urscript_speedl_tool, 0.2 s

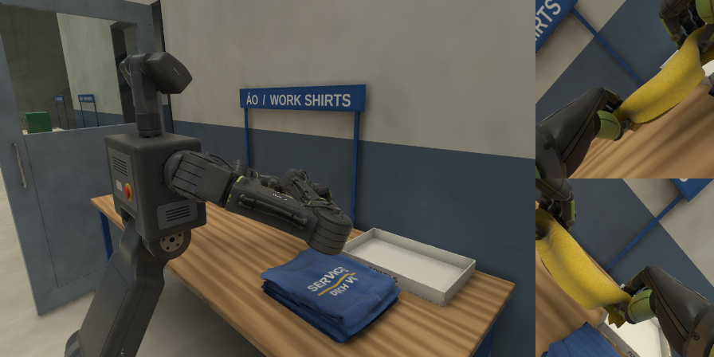R 168 416 1090, 29 93 25, 52 -37 77, 8, tips 19 29 125, 22 53 127, 6 51 127, -12 45 121, -28 49 109. L 30 427 1226, 29 93 25, -82 37 -44, 10, tips 17 -44 122, 21 -69 125, 4 -70 125, -12 -64 121, -28 -67 109. Base. Camera 619, -1 26 96, 100 3 0

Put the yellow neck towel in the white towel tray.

speedl(in_tool([0.001, -0.001, -0.002, 0.00, 0.00, 0.00]), a=5) # right
rq_move(255) # right
set_thumb([0.000, 0.000, 0.000]) # right
set_index([0.000, 0.000, 0.000]) # right
set_middle([0.000, 0.000, 0.000]) # right
set_ring([0.000, 0.000, 0.000]) # right
set_little([0.000, 0.000, 0.000]) # right
speedl(in_tool([0.000, 0.001, -0.001, 0.00, 0.00, 0.00]), a=5) # left
rq_move(255) # left
set_thumb([0.000, 0.000, 0.000]) # left
set_index([0.000, 0.000, 0.000]) # left
set_middle([0.000, 0.000, 0.000]) # left
set_ring([0.000, 0.000, 0.000]) # left
set_little([0.000, 0.000, 0.000]) # left
set_base([0.008, -0.261, 0.00])
